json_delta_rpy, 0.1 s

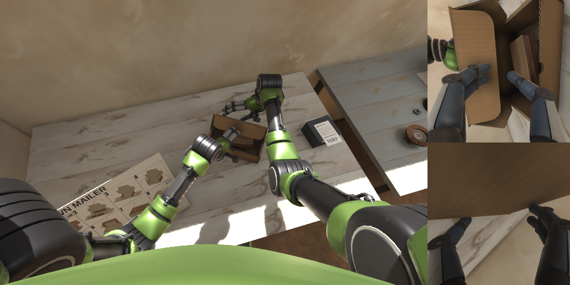R 618 -81 114, -1 68 -73, -10 73 68, 99, tips 0 -58 146, 12 59 146, -12 58 146. L 496 -73 144, 70 -54 -46, -36 28 -89, 30, tips 0 24 145, 12 -22 147, -12 -24 145. Base. Camera 96 1 902, 44 1 -90, 2 -100 0

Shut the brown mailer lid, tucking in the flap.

{"right": {"position": {"x": -3.8, "y": -1.0, "z": -0.3}, "rotation": {"roll": 0.6, "pitch": -3.5, "yaw": 1.4}, "thumb": {"thumb_x": 0.0, "thumb_y": -1.3, "thumb_z": 0.6}}, "left": {"position": {"x": -4.9, "y": 1.1, "z": -5.0}, "rotation": {"roll": 1.2, "pitch": 1.5, "yaw": 1.1}, "grip": 0.21, "middle": {"middle_x": 0.0, "middle_y": 0.9, "middle_z": -0.1}}}
